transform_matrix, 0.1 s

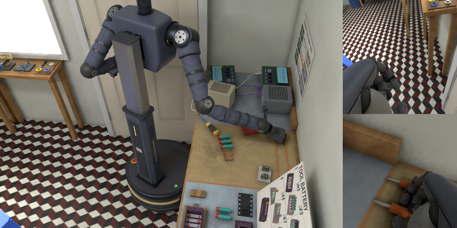R 217 -691 -3, 35 25 -90, 47 -88 -6, 11, tips 17 29 106, 18 65 107, 6 44 74, -10 40 66, -21 39 59. L 93 393 84, 28 31 -91, 74 -67 0, 11, tips 17 -28 106, 18 -66 108, 7 -43 74, -10 -40 66, -21 -39 60. Base. Camera -1009 -1029 1311, 55 48 -68, 60 -79 -7
right matrix: 0.807 0.472 0.354 0.217 0.405 -0.880 0.248 -0.691 0.429 -0.057 -0.902 -0.003; gripper: 0.011; thumb: 0.017 0.029 0.106; index: 0.018 0.065 0.107; middle: 0.006 0.044 0.074; ring: -0.010 0.040 0.066; little: -0.021 0.039 0.059
left matrix: 0.606 0.745 0.280 0.093 0.676 -0.667 0.312 0.393 0.419 0.000 -0.908 0.084; gripper: 0.011; thumb: 0.017 -0.028 0.106; index: 0.018 -0.066 0.108; middle: 0.007 -0.043 0.074; ring: -0.010 -0.040 0.066; little: -0.021 -0.039 0.060
base: 0.000 0.000 0.000

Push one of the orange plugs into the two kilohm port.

right matrix: 0.808 0.472 0.352 0.216 0.405 -0.880 0.249 -0.690 0.427 -0.059 -0.902 -0.004; gripper: 0.009; thumb: 0.017 0.031 0.106; index: 0.017 0.064 0.108
left matrix: 0.606 0.745 0.279 0.093 0.676 -0.667 0.312 0.393 0.419 0.000 -0.908 0.084; gripper: 0.012; index: 0.017 -0.066 0.107; middle: 0.007 -0.044 0.074; little: -0.021 -0.039 0.059
